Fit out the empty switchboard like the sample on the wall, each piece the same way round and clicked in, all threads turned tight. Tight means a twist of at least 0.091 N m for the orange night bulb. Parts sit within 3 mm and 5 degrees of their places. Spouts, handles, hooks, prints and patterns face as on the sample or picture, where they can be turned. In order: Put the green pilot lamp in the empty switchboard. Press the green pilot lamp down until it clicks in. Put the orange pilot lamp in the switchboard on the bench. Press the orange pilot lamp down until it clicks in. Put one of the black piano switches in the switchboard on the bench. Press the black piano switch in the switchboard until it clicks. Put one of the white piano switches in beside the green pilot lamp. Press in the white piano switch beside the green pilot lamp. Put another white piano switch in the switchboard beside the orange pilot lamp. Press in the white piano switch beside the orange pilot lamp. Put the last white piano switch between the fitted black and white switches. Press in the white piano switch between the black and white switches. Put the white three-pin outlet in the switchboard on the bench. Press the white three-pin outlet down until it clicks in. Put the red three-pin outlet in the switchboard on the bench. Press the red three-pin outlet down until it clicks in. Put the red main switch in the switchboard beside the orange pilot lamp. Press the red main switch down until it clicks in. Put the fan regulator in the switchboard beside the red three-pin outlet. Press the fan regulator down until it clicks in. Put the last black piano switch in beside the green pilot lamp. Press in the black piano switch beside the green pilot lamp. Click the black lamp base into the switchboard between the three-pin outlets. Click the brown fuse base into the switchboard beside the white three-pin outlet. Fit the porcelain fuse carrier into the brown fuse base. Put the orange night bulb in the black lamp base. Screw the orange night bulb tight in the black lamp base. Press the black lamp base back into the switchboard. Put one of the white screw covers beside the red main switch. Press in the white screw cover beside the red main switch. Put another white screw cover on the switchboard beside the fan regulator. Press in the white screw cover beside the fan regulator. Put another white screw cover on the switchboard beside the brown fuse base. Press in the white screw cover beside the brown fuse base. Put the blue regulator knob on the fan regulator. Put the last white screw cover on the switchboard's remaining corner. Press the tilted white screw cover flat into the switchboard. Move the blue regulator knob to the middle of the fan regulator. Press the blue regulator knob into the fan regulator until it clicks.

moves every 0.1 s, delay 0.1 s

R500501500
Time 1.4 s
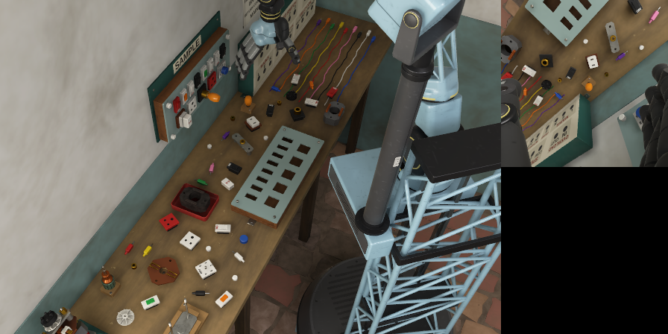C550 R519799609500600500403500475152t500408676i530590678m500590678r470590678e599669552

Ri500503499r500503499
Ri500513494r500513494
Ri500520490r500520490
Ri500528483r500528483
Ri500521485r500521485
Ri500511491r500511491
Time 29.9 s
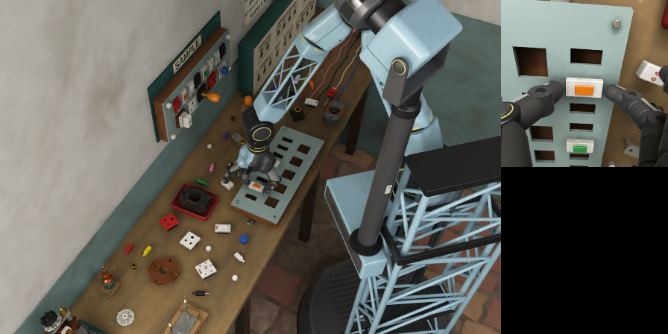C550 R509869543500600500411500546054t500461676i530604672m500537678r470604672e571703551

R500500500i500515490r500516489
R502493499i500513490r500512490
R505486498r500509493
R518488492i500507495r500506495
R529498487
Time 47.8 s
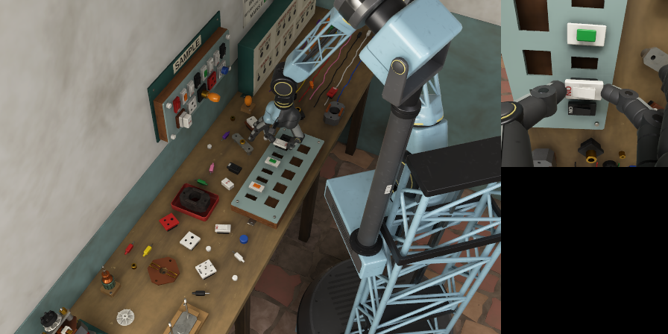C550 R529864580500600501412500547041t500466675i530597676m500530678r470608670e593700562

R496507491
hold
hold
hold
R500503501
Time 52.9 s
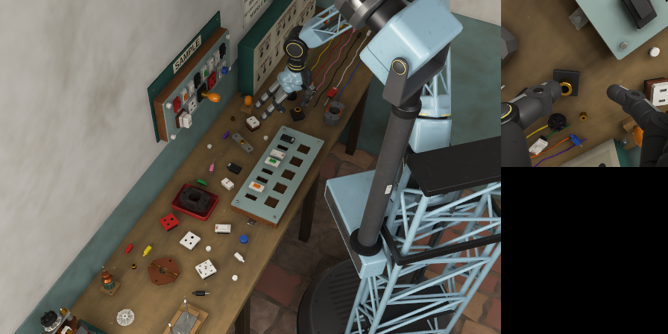C550 R544861631500600499411500455057t500459676i530624657m500539678r470625657e622719593

R507502562501471500500
R506501561501471501500e519534529
R506503561501471501500e516536528
R506509558501473500500e510537526
R504514551501475500500e504536523
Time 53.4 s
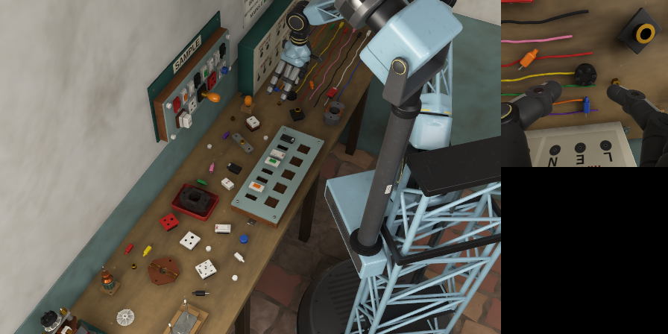C550 R548862665500600498448498415057t500459676i530624657m500539678r470625657e632739610

R503515537502482500500e501528517
R502513522502489500500e499517510
R500507509
R499503502501499500500
hold
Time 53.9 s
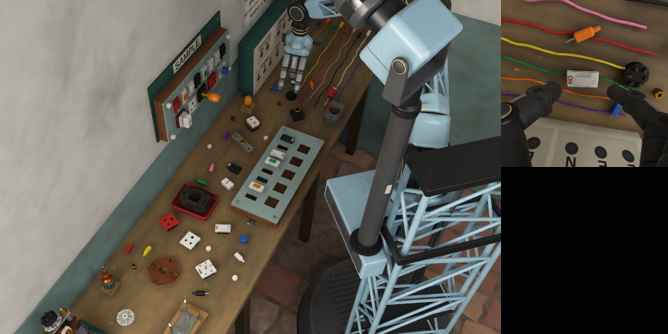C550 R550868679500600499470499405057t500459676i530624657m500539678r470625657e632749616

hold
hold
hold
R500511501
R499520501500499500500
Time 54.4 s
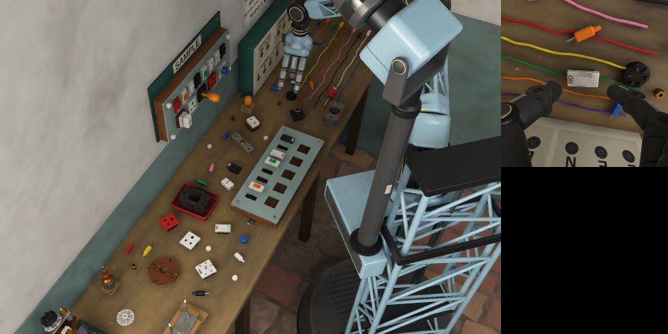C550 R550868679500600500470500405057t500459676i530624657m500539678r470625657e632749616

R499522501
R499517500
R500510500
R501504500
hold
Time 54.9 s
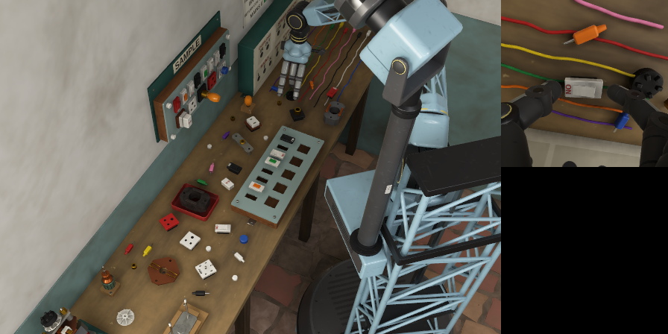C550 R549876679500600499470499404057t500459676i530624657m500539678r470625657e630753618

hold
Rt500501500m500499500
Rt500505500m500495500
Rt500508500m500492500
Rt500511500m500490500
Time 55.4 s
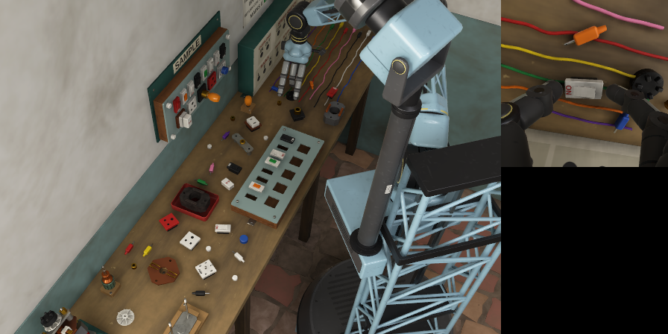C550 R550876679500600500470500404049t500463676i530624657m500535678r470625657e631753618

Rt500503500m500496500r500499500
Rt500510497i500495504m500484495r500497503
Rt500518494i500493506m500470489r500493506
Rt500523492i500492506m500465486r500493506
R500500499i500492506m500466487r500490508
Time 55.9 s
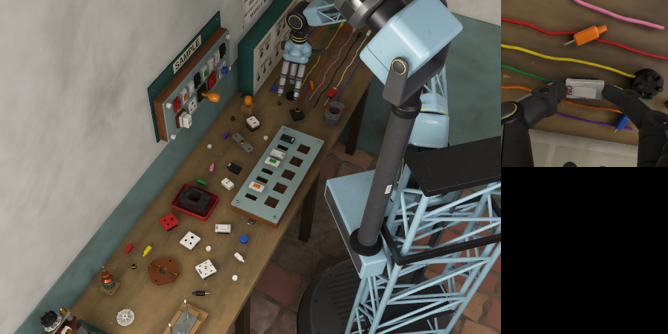C550 R550876679500600500470500404042t500466675i530618662m500531677r470618663e631753618

R499492498501501500500t500524492i500492506m500464486r500492506
R499482495501502500500i500492505
R496471483500507500500i500492505r500498502
R492466469499512500500i500492505e501467481
R488473455500517500500i500492505e497463477
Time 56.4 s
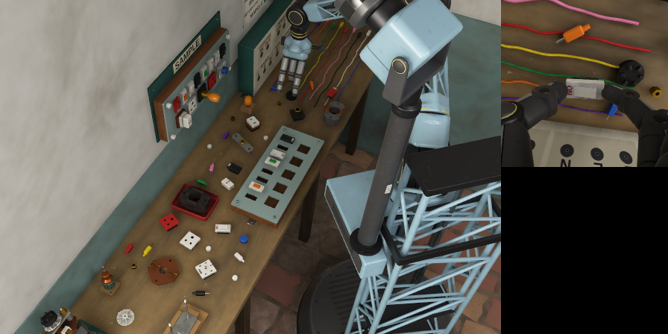C550 R548864672500600500461500408041t500467675i530606670m500531677r470608670e631742612

R486485445500521500500i500492505r500498501e491463475
R484495441499523500500i500492504r500496502
R484499440499523500500
R484501440499523500500r500495502
R484501440499523500500i500498501r500495503
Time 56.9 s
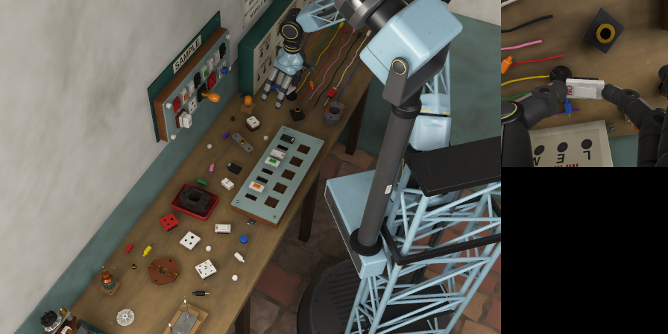C550 R540860644500600501429501430041t500467675i530596676m500531677r470604672e625727601

R484501440499523500500r500494503
R485501440499523500500e478476473
R485501440499523500500e478478473
R485501440499523500500r500497501e476479471
R484501440499524500500
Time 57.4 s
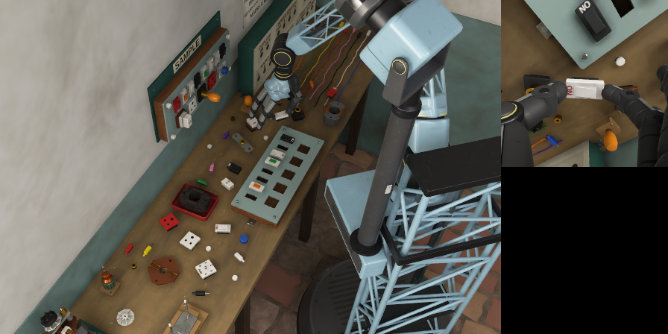C550 R530860608500600501404501471041t500467675i530595676m500531677r470597676e607710582

R485501440499524500500
R485501440499523501500
R485501441499523500500
R485501442499523500500
R486502443499522500500
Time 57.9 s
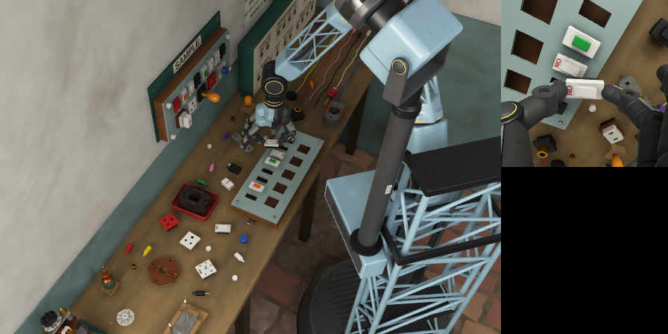C550 R521860576500600500401500516041t500467675i530595676m500531677r470595676e592702564

R487505447500520500500
R488509452500518500500e478498479
R490512463499514500500e482501487
R494512476499510500500e485502492
R497508487499505501500
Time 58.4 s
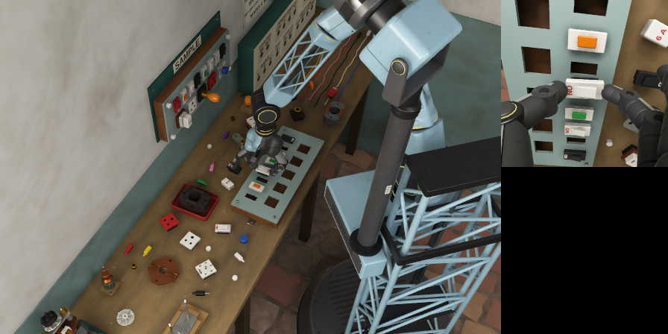C550 R514865553501600500411501545041t500467675i530595676m500531677r470595676e580701554

hold
R501501500500500500500
R500501500500500500500
hold
R500503500
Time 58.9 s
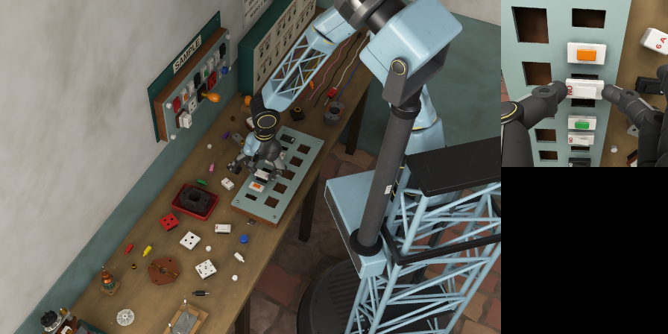C550 R514865552500600500411500546041t500467675i530595676m500531677r470595676e579701553

R500505500
R499508500
R500510500
R500508500
hold
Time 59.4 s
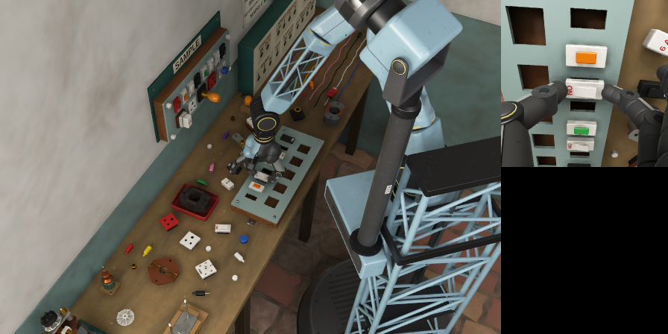C550 R514869552500600500411500546041t500467675i530595676m500531677r470595676e576703555

hold
Rt500521493m500468488r500499500
Rt500510497m500485496
Rt500499500m500500501r500501500
Rm500501500r500501500
hold
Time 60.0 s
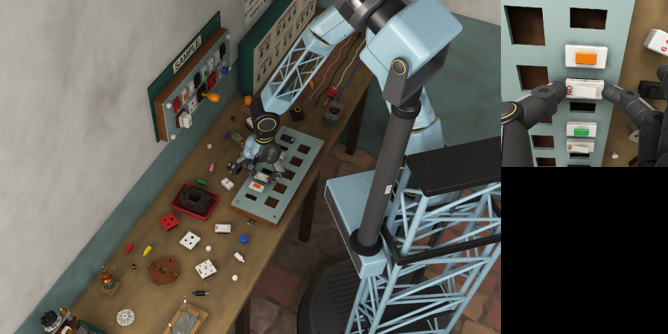C550 R514869552500600500411500546045t500465675i530595676m500533678r470595676e576703555

Rt500499500m500500499
Rt500498500m500501500
Rt500496500m500503500
Rt500496500
Ri500509496r500508496
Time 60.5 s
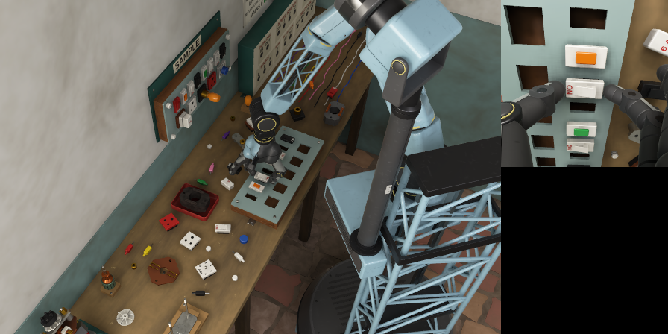C550 R514869552500600500411500546050t500462675i530595676m500535678r470595676e576703555

Ri500517491r500517491
R501495499i500521487m500501500r500519489
R503487499i500518487r500516489
R514488493r500511492
R527495486i500508493r500509492
